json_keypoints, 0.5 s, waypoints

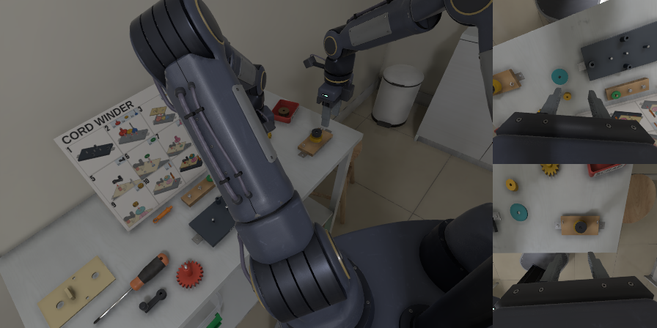R 526 -59 145, 0 0 -100, 64 -77 0, 50. L 487 180 116, 0 0 -100, -20 98 0, 52. Base. Camera -92 274 696, 67 -8 -74, -20 -98 -8
{"right": {"points": [525.5, -58.7, 264.9, 503.3, -31.9, 144.9, 547.8, -85.7, 145.0]}, "left": {"points": [486.8, 180.6, 236.1, 479.8, 215.7, 116.0, 494.2, 145.1, 116.1]}, "base": [0.0, 0.0, 0.000]}

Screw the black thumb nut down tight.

{"done": true}
